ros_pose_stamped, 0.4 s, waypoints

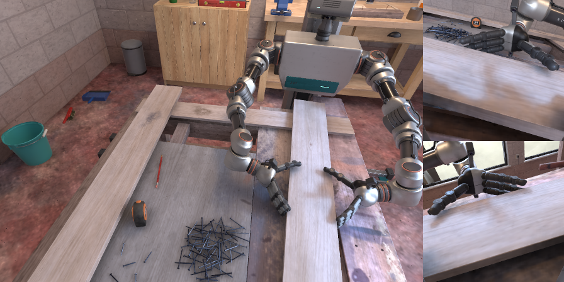R 801 -48 46, 14 96 -23, 98 -17 -13, 126, tips 0 -102 125, 23 102 129, 0 105 126, -23 102 129. L 799 60 45, 14 -96 -23, -98 -17 11, 126, tips 0 103 125, 23 -103 129, 0 -103 128, -23 -103 129. Base. Camera 1408 -187 765, -71 -20 -67, -27 96 0
right_pose: {position: {x: 0.8006, y: -0.0480, z: 0.0465}, orientation: {x: -0.625, y: -0.473, z: -0.442, w: 0.437}}
right_gripper: {position: 0.1261}
right_thumb: {thumb_x: 0.0000, thumb_y: -0.1023, thumb_z: 0.1250}
right_index: {index_x: 0.0230, index_y: 0.1024, index_z: 0.1287}
right_middle: {middle_x: 0.0000, middle_y: 0.1048, middle_z: 0.1265}
right_ring: {ring_x: -0.0230, ring_y: 0.1024, ring_z: 0.1287}
left_pose: {position: {x: 0.7994, y: 0.0599, z: 0.0445}, orientation: {x: 0.620, y: -0.478, z: 0.447, w: 0.433}}
left_gripper: {position: 0.1261}
left_thumb: {thumb_x: 0.0000, thumb_y: 0.1028, thumb_z: 0.1250}
left_index: {index_x: 0.0230, index_y: -0.1026, index_z: 0.1285}
left_middle: {middle_x: 0.0000, middle_y: -0.1031, middle_z: 0.1281}
left_ring: {ring_x: -0.0230, ring_y: -0.1026, ring_z: 0.1285}
base: {forward: 0.0000, left: 0.0000, turn_left: 0.000}

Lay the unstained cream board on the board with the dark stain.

right_pose: {position: {x: 0.7940, y: -0.0292, z: 0.0472}, orientation: {x: -0.619, y: -0.480, z: -0.436, w: 0.443}}
right_thumb: {thumb_x: 0.0000, thumb_y: -0.0917, thumb_z: 0.1342}
right_index: {index_x: 0.0230, index_y: 0.0906, index_z: 0.1360}
right_middle: {middle_x: 0.0000, middle_y: 0.0907, middle_z: 0.1359}
right_ring: {ring_x: -0.0230, ring_y: 0.0906, ring_z: 0.1360}
left_pose: {position: {x: 0.7934, y: 0.0427, z: 0.0457}, orientation: {x: 0.612, y: -0.484, z: 0.444, w: 0.440}}
left_thumb: {thumb_x: 0.0000, thumb_y: 0.0915, thumb_z: 0.1346}
left_index: {index_x: 0.0230, index_y: -0.0906, index_z: 0.1358}
left_middle: {middle_x: 0.0000, middle_y: -0.0908, middle_z: 0.1357}
left_ring: {ring_x: -0.0230, ring_y: -0.0907, ring_z: 0.1358}
base: {forward: 0.0000, left: 0.0001, turn_left: 0.000}
